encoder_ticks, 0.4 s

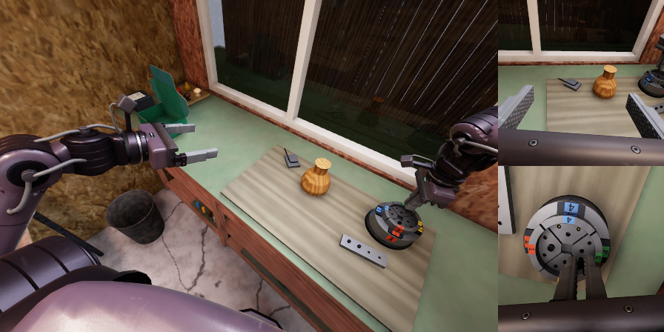R joints 111 34 -131 71 -67 26 -144, 588 -306 136, -1 0 -100, 100 -1 -1, 8. L joints -34 44 62 144 -59 9 -100, 420 271 337, 79 -53 -31, -55 -84 4, 110. Torso joints 766. Base. Camera 128 30 636, 63 25 -74, 37 -93 0
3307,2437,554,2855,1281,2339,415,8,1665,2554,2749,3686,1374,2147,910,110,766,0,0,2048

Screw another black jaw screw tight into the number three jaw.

3278,2442,575,2842,1281,2321,398,0,1665,2553,2748,3686,1374,2147,909,110,766,0,0,2048
